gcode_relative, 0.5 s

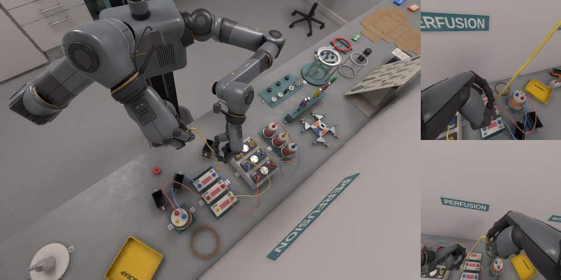R 585 -20 1371, 0 43 -90, 100 -1 -1, 0, tips 16 42 123, 25 61 126, 6 46 120, -14 43 56. L 591 79 1122, 0 -61 -79, -96 -21 16, 0, tips 17 -38 107, 24 -51 109, 6 -44 65, -13 -42 58. Base. Camera 778 -64 1780, -35 20 -92, 38 92 6

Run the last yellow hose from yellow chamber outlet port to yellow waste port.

T1 G91 G1 X-0.6 Y0.3 Z-0.2
T2 G91 G1 X0.0 Y0.0 Z0.0 A0.0 B0.0 C0.0 S25.2
T2 M100 (thumb) 0.1 17.9 0.5
T2 M100 (index) 1.6 -20.3 1.2
T2 M100 (middle) 0.0 -0.5 6.3
T2 M100 (ring) 0.2 1.7 6.5
